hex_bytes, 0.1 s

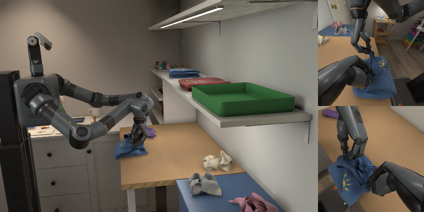R -168 544 1537, -62 79 -5, 69 57 44, 0, tips 16 47 122, 24 57 124, 6 58 125, -13 51 121. L -187 544 1680, -61 79 -5, -34 -21 92, 1, tips 15 -50 121, 25 -65 125, 6 -70 123, -14 -63 121. Base. Camera 1463, -1 22 98, 100 4 0

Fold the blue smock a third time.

7DE86281887A8337FFFFF80080080080080080080080080080080080079C7E781B7CC87A7FAFFF800800800800800800800800800800800800800800800
